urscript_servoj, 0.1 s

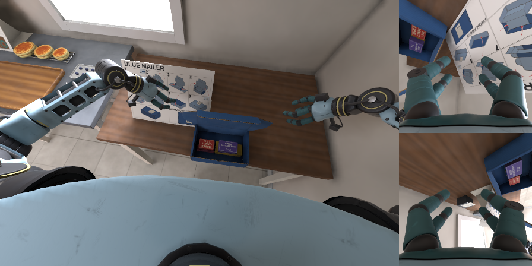R joints 47 86 -69 106 -71 42 44, 463 -324 1019, 34 48 -81, -78 62 4, 52, tips 19 -34 131, 19 34 131, -19 34 131, -19 -34 131. L joints 28 61 -42 113 -105 57 72, 479 180 1018, 31 -50 -81, 82 57 -4, 52, tips 19 34 131, 19 -34 131, -19 -34 131, -19 34 131. Torso joints 843. Base. Head 6 66. Camera 112 6 1519, 40 4 -91, 11 -99 0
servoj([0.8228, 1.4938, -1.2061, 1.8505, -1.2353, 0.7354, 0.7667]) # right
rq_move(137) # right
set_thumb([0.019, -0.034, 0.131]) # right
set_index([0.019, 0.034, 0.131]) # right
set_middle([-0.019, 0.034, 0.131]) # right
set_ring([-0.019, -0.034, 0.131]) # right
servoj([0.4847, 1.0598, -0.7353, 1.9704, -1.8359, 0.9877, 1.2505]) # left
rq_move(137) # left
set_thumb([0.019, 0.034, 0.131]) # left
set_index([0.019, -0.034, 0.131]) # left
set_middle([-0.019, -0.034, 0.131]) # left
set_ring([-0.019, 0.034, 0.131]) # left
set_torso([0.843])
set_base([0.000, 0.000, 0.0000])
set_head([0.1061, 1.1502])

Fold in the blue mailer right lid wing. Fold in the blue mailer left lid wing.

servoj([0.7378, 1.4344, -1.2627, 1.8198, -1.3398, 0.5226, 0.6561]) # right
set_index([0.019, 0.035, 0.131]) # right
servoj([0.4064, 1.0138, -0.7979, 1.9272, -2.0268, 0.8267, 1.1671]) # left
rq_move(138) # left
